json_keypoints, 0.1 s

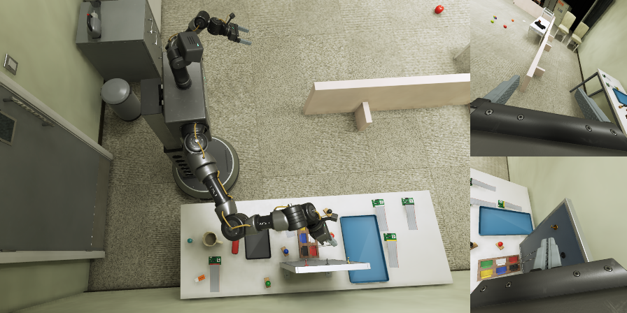R 599 -718 488, 60 -58 -55, -9 -73 67, 2. L 396 485 329, 90 -11 -41, 0 -97 26, 110. Base. Camera 212 -705 1754, 2 31 -95, 99 -11 -2
{"right": {"points": [527.1, -647.8, 554.5, 599.8, -709.5, 480.8, 597.8, -725.6, 495.5]}, "left": {"points": [288.0, 498.4, 378.4, 396.5, 422.5, 345.6, 396.3, 548.1, 311.9]}, "base": [0.0, 0.0, 0.000]}

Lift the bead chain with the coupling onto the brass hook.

{"right": {"points": [527.1, -648.0, 554.6, 599.7, -710.3, 481.6, 597.9, -725.0, 495.1]}, "left": {"points": [287.9, 498.5, 378.4, 396.5, 422.6, 345.7, 396.3, 548.1, 311.9]}}
